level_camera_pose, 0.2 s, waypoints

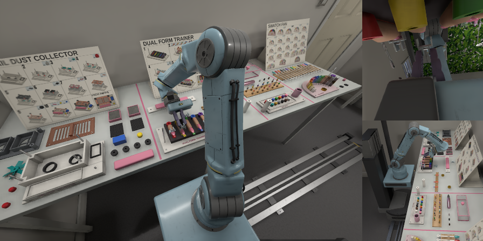R -4 412 352, 34 42 -84, 93 0 38, 14. Base. Camera 501, 0 75 66, 100 0 0
R499603338534542416593500538014 B500500500

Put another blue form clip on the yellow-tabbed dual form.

R499607338534542416593500538009
